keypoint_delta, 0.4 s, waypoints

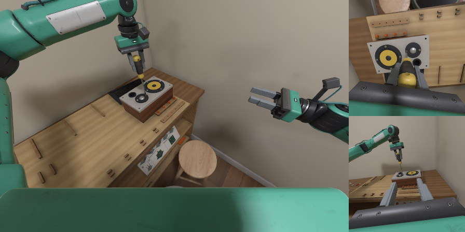R 281 270 318, -87 0 50, 50 0 87, 48. L -158 259 493, 0 100 0, -82 0 -58, 32. Base. Head 0 50. Camera 538, 0 77 63, 100 0 0

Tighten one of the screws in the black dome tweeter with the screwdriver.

R500500500499500499499501499 L501499499542499511459499490 B500500500
